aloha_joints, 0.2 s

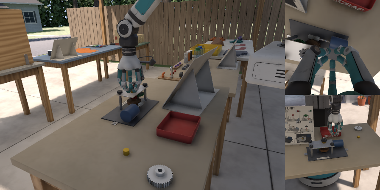R joints -19 46 90 0 44 -47, 618 196 145, -1 0 -100, 41 91 0, 27, tips 0 -22 147, 20 -7 147, 13 17 147, -13 17 147, -20 -6 147. Torso joints 832. Camera 44 775 438, 61 -70 -37, -76 -65 -3
[-0.335, 0.811, 1.569, 0.003, 0.765, -0.813, 0.17, 0.000, -0.022, 0.147, 0.020, -0.007, 0.147, 0.013, 0.017, 0.147, -0.013, 0.017, 0.147, -0.020, -0.006, 0.147, 0.832]

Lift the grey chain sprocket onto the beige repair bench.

[-0.259, 0.818, 1.505, -0.001, 0.815, -0.903, 0.17, 0.000, -0.022, 0.147, 0.020, -0.007, 0.147, 0.013, 0.017, 0.147, -0.012, 0.017, 0.147, -0.020, -0.007, 0.147, 0.832]
